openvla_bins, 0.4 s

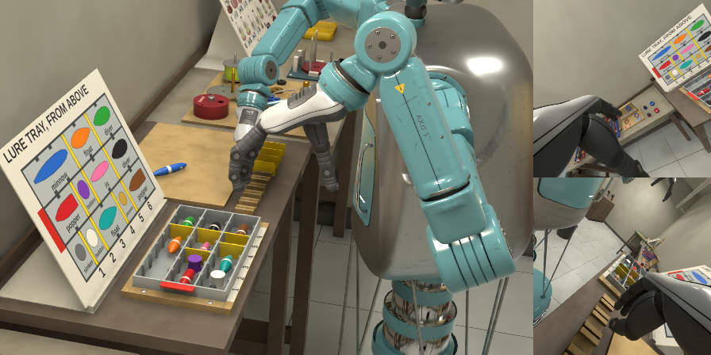R -42 -7 1855, -9 93 36, -21 34 -92, 15, tips 15 32 124, 21 62 126, 4 62 125. L 24 3 1130, -5 89 45, 100 5 2, 96, tips 15 12 123, 21 -106 124, 4 -106 125. Base. Camera 900, 5 -89 -45

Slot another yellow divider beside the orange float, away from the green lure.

149 98 188 130 130 129 41 128 128 128 128 128 128 128 128 128 128 128 128 128 128 128 255 128 128 128 128 128 128 128 128 128 128 128 128
